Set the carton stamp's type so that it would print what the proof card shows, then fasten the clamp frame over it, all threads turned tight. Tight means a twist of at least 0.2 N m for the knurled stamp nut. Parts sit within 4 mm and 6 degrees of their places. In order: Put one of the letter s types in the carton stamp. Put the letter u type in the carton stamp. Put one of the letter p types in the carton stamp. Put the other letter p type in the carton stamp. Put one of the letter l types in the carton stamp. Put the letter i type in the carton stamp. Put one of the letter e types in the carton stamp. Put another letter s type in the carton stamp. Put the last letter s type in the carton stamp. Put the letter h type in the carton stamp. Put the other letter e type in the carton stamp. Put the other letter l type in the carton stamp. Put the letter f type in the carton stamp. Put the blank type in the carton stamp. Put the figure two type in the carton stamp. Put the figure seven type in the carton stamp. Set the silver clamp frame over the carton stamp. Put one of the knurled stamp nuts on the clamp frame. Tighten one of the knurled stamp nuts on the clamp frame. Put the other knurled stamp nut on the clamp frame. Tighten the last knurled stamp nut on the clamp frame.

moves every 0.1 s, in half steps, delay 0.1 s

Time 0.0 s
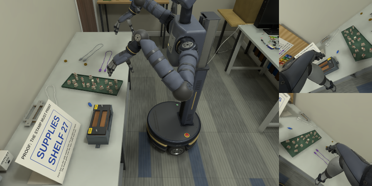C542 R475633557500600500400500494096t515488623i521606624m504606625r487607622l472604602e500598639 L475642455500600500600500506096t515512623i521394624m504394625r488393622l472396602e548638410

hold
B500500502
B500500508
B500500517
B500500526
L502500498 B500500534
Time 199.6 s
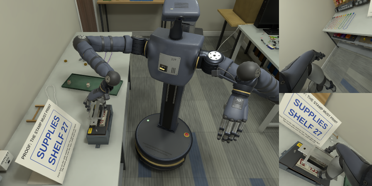C542 R442682423500600501400500504075t515505625i523596627m506595625r490542557l478541551e421617485 L579642363500600500545500589096t515512623i521394624m504394625r488393622l472396602e655638403

R504520496
hold
hold
R500498500
hold
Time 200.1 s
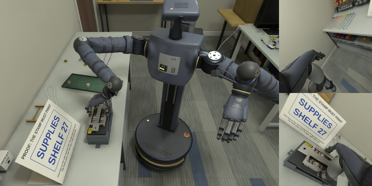C542 R443686419500600500400500503075t515505625i523596627m506595625r490542557l478541551e423617481 L579642363500600500545500589096t515512623i521394624m504394625r488393622l472396602e655638403

hold
hold
R500502500494500499500
R504504500488500499500
R504506502490500499500
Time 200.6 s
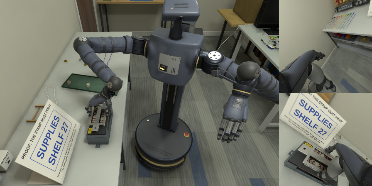C542 R443686419500600497400501503075t515505625i523596627m506595625r490542557l478541551e422617482 L579642363500600500545500589096t515512623i521394624m504394625r488393622l472396602e655638403

R502508502
R500510500498500500500
R502510500
R502510500
R500508500
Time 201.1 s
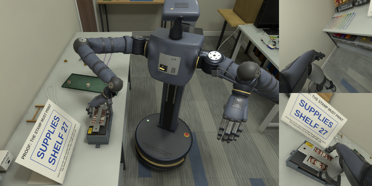C542 R444688419501600493400501503075t515505625i523596627m506595625r490542557l478541551e422619483 L579642363500600500545500589096t515512623i521394624m504394625r488393622l472396602e655638403

R500508500t500525498i500496501r500501499
R500510500
R500508500
hold
hold
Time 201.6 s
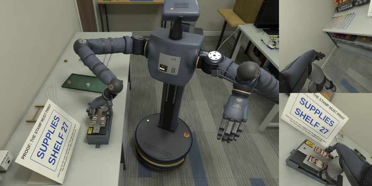C542 R444691419501600493400501503075t515506625i523597627m506595625r490543556l478541551e422620482 L579642363500600500545500589096t515512623i521394624m504394625r488393622l472396602e655638403

R500500502t500522498m500487500
Rt500510500i500498500m500494500
Rt500499500i500501500m500501500
Rt500498500i500501500m500501500
Rt500498500m500503500
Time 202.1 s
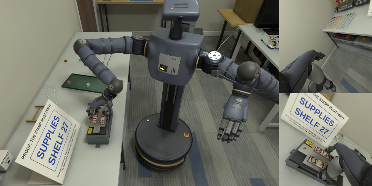C542 R444691419500600493400501503078t515504625i523597627m506596625r490543556l478541551e422621482 L579642363500600500545500589096t515512623i521394624m504394625r488393622l472396602e655638403

Rt500497500m500504500
Rt500486499i500503499m500508500r500499502l500499502
Ri500505499m500506500r500498506l500499503
Ri500506498r500499505
Rl501499505
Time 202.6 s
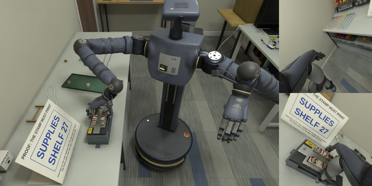C542 R444691419500600493400501503096t515490624i523602625m506604625r490541560l478540554e422621482 L579642363500600500545500589096t515512623i521394624m504394625r488393622l472396602e655638403

Ri501503499r500500502
Ri501502499r500500502l501499504
Rr500500502l500500502
R500490500r500500502
R500478500l500500501
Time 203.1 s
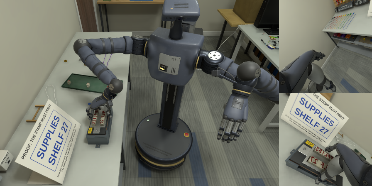C542 R444691419500600493400501503096t515489623i524600626m506605625r490541564l479539559e422621482 L579642363500600500545500589096t515512623i521394624m504394625r488393622l472396602e655638403

R500466500r500499501
R500460500r500499501
R500470500r500499501
hold
R500498500
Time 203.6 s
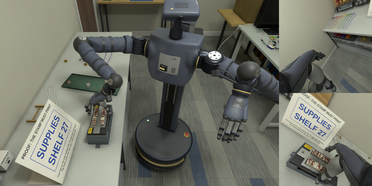C542 R444683419500600493400501503096t515489623i524600626m506605625r490540565l478539560e422617484 L579642363500600500545500589096t515512623i521394624m504394625r488393622l472396602e655638403

hold
hold
R487486515500496500500t500508501i500499499m500494500
R473476535500490500500t500514501i500492499m500488500e483486558
R452482563500482500500t500513500i500494499m500488500
R434494587500478500500t500510500i500495498m500488500
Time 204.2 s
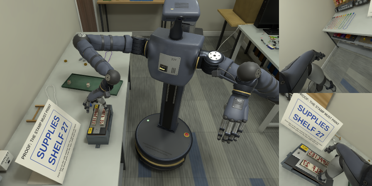C542 R440680424501600493400501498079t515500625i523593627m506596625r490540566l478539560e420616489 L579642363500600500545500589096t515512623i521394624m504394625r488393622l472396602e655638403

R421500600500474500500t500512500i500492499m500488500
R417500604500470502500t500514500i500489500m500488500
R418500606500468502500t500512500i500488500m500488500
R420500608500466502500t500510500i500488500m500488500
R422498610500466502500t500507500i500489500m500495500
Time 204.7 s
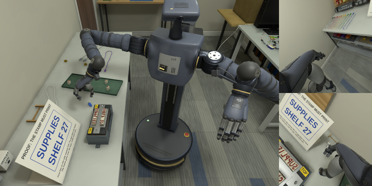C542 R419680450502600494404500472045t515518625i523579625m506577625r490540566l478539560e417628533 L579642363500600500545500589096t515512623i521394624m504394625r488393622l472396602e655638403

R424500614502466502500t500502500i500495500m500495500e586594649
R428500615502464504500t500499500i500499500m500499500
R435502617500464502500t501505499i500497499m500495499l500500499
R441502622502464502500t500502500i500498500m500499500l501500500e594556578
R448500625502462504500t500506499i500497500m500497499l500500499e586548558
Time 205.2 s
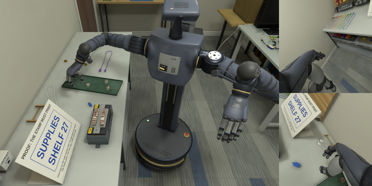C542 R400680481503600495418499443031t515524624i523570625m506569625r490540566l478539559e439650570 L579642363500600500545500589096t515512623i521394624m504394625r488393622l472396602e655638403

R454500627502462504500t500499500i500500501m501501500l500500501e574538543
R460500628502462502500e559526531
R468500630502462502500i500501500e548520522
R474500631502462502500e538514517
R482500632502462502500e525506512
